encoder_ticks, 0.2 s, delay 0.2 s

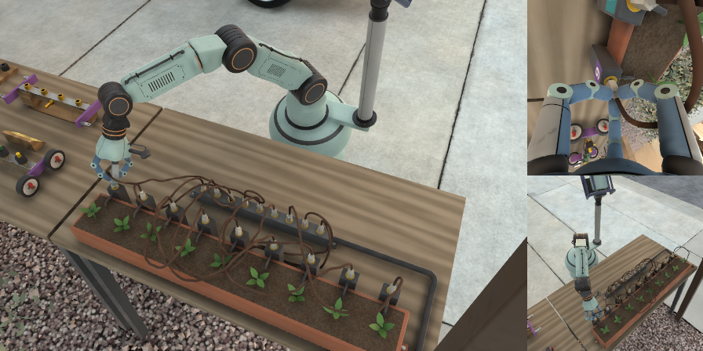R joints 33 31 58 15 60 -22, 595 -332 976, 37 -9 -93, 90 -23 38, 8, tips 0 -12 131, 10 6 134, -11 6 134. Torso joints 123. Base. Camera 1096 414 1908, -57 -30 -77, -43 90 -3
2423,2399,2709,2217,2733,1797,8,0,-12,131,10,6,134,-11,6,134,123,0,0,2048

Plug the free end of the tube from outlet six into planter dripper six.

2420,2410,2721,2216,2718,1796,0,0,-3,125,-7,-5,119,6,-4,120,123,0,0,2048
